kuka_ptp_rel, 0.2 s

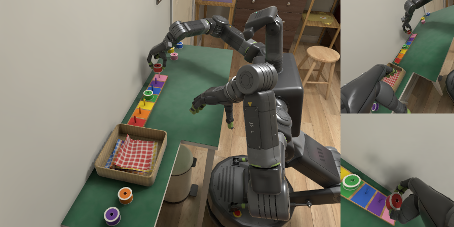R joints 120 40 -87 97 71 -82 61, 611 -159 929, 0 0 -100, 100 -3 0, 41, tips 15 17 124, 24 74 125, 6 73 125, -10 42 56, -22 41 51. L joints 127 84 -43 118 123 -110 21, 287 335 1083, 0 0 -100, -86 52 0, 96, tips 15 12 123, 21 -106 124, 4 -106 125, -13 -107 122, -28 -104 102. Torso joints 130. Base. Camera 289 914 1598, 17 -73 -67, -97 -23 -1

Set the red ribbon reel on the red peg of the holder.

R: PTP_REL {A1 -0.41, A2 -5.48, A3 0.54, A4 -2.34, A5 -0.59, A6 -0.86, A7 1.80}
R: GRIP(25.7)
